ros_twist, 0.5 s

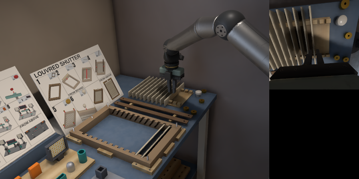R 642 -227 859, 0 0 -100, -100 0 0, 14. Base. Camera 118 818 1459, 52 -72 -45, -83 -55 -8

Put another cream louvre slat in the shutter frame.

twist: {linear: {x: 0.000, y: 0.000, z: -0.029}, angular: {x: 0.00, y: 0.00, z: 0.00}}
gripper: {position: 0.014}
cmd_vel: {linear: {x: 0.000, y: 0.000}, angular: {z: 0.000}}
